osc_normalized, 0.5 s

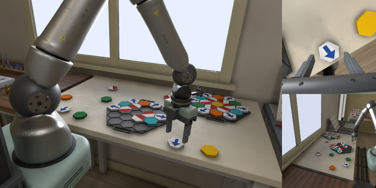R 315 -320 887, 0 0 -100, -50 -87 -1, 68. Base. Camera -302 -412 1295, 86 33 -39, 37 -93 3

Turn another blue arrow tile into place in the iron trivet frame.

[0.000, -0.001, -0.138, 0.001, 0.000, 0.016, -0.23, 0.000, 0.000, 0.000]
